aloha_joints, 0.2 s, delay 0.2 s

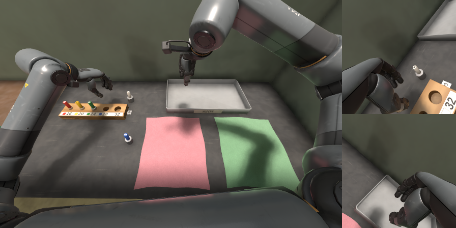R joints 73 64 -42 116 -112 95 -118, 497 -88 1012, 0 0 -100, 100 0 0, 34, tips 17 21 124, 26 72 125, 6 72 125, -15 73 121. L joints 18 54 -2 122 62 -80 7, 560 266 916, 7 -4 -100, -87 49 -8, 34, tips 17 -21 124, 26 -72 125, 6 -72 124, -15 -72 121. Torso joints 536. Base. Camera 124 -5 1283, 60 -5 -80, -8 -100 0
[0.316, 0.938, -0.039, 2.137, 1.082, -1.398, 0.124, 0.36, 0.017, -0.021, 0.124, 0.026, -0.072, 0.125, 0.006, -0.072, 0.124, -0.015, -0.072, 0.121, 1.276, 1.125, -0.736, 2.031, -1.951, 1.654, -2.066, 0.35, 0.017, 0.021, 0.124, 0.026, 0.072, 0.125, 0.006, 0.072, 0.125, -0.015, 0.073, 0.121, 0.536, 0.000, 0.000, 0.000]

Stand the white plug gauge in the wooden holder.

[0.468, 0.895, -0.133, 2.018, 1.247, -1.407, -0.112, 0.36, 0.017, -0.021, 0.124, 0.026, -0.072, 0.125, 0.006, -0.072, 0.124, -0.015, -0.072, 0.121, 1.275, 1.126, -0.736, 2.030, -1.951, 1.653, -2.066, 0.35, 0.017, 0.021, 0.124, 0.026, 0.072, 0.124, 0.006, 0.072, 0.125, -0.015, 0.073, 0.121, 0.536, 0.000, 0.000, 0.000]
